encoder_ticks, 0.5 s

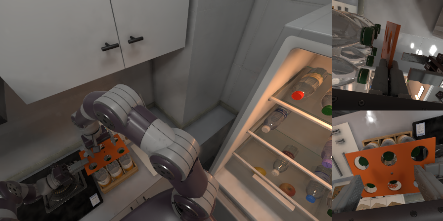R joints -23 28 24 82 -1 46 22, 471 -18 1134, 1 -1 -100, -2 100 -1, 94. L joints 15 69 30 58 -102 -94 -67, 495 78 1066, 4 -100 -1, 1 -1 100, 8. Torso joints 883. Base. Head -36 46. Camera 9 -46 1760, 56 -41 -72, -59 -81 0
1786,2363,2321,2976,2036,2576,2303,94,2215,2834,2387,2707,892,973,1285,8,883,0,0,2048,1638,2571

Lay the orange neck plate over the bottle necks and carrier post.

1784,2364,2317,2971,2038,2583,2303,94,2215,2835,2387,2707,893,971,1285,0,883,0,0,2048,1639,2572
